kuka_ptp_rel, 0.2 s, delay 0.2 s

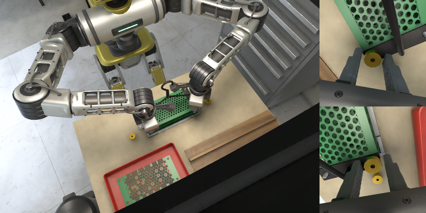R joints 108 25 -109 104 104 -75 -12, 409 -68 79, -1 0 -100, 100 -6 -1, 35. L joints 95 39 -94 109 93 -88 -58, 410 130 79, 0 0 -100, -78 62 0, 34. Torso joints 348. Base. Camera 705 -120 850, -41 14 -90, 43 90 -5

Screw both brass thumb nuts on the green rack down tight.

R: PTP_REL {A1 -1.08, A2 0.14, A3 1.17, A4 -0.06, A5 -0.92, A6 -0.94, A7 -24.16}
L: PTP_REL {A1 0.13, A2 -0.01, A3 -0.35, A4 -0.01, A5 -0.05, A6 0.25, A7 25.28}
